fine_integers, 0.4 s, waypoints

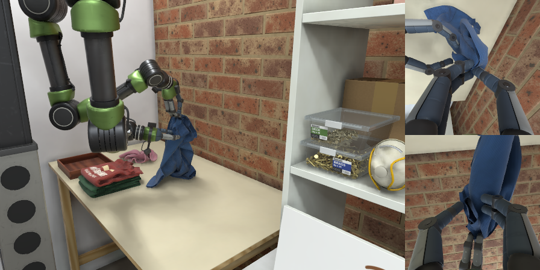R 484 82 240, 96 8 -25, -8 100 1, 31, tips 0 -25 145, 12 23 146, -12 24 147. L 511 83 333, 38 14 -92, 86 31 40, 0, tips 0 8 145, 12 -5 147, -12 -4 146. Base. Camera -195 -948 587, 61 75 -27, 77 -63 0
48388,8207,24034,-708,18229,642,3147,0,-2499,14526,1151,2329,14621,-1152,2387,14676,51117,8294,33269,16430,23455,4895,0,0,777,14503,1152,-498,14745,-1152,-395,14647,0,0,0

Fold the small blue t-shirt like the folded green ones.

49483,8321,23863,-557,18260,474,3146,0,-2525,14532,1151,2364,14630,-1152,2381,14592,51120,8257,33280,16434,23454,4910,0,0,-2375,12359,1151,2228,13109,-1151,2088,13139,-37,64,1
